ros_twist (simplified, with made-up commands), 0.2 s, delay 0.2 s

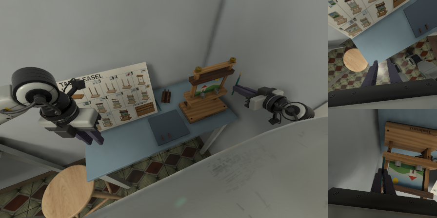R 421 -545 921, 91 -11 -40, 8 99 -9, 7. L 401 129 927, 0 0 -100, -38 -92 0, 30. Base. Head -23 53. Camera 138 -29 1352, 56 -24 -80, -39 -92 0

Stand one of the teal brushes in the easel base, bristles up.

right_twist: {linear: {x: 0.003, y: -0.023, z: -0.217}, angular: {x: 0.05, y: -0.04, z: -0.05}}
right_gripper: {position: 0.000}
left_twist: {linear: {x: 0.000, y: 0.000, z: 0.000}, angular: {x: 0.00, y: 0.00, z: 0.00}}
left_gripper: {position: 0.030}
cmd_vel: {linear: {x: 0.000, y: 0.000}, angular: {z: 0.00}}
head: {pan: 0.00, tilt: 0.00}
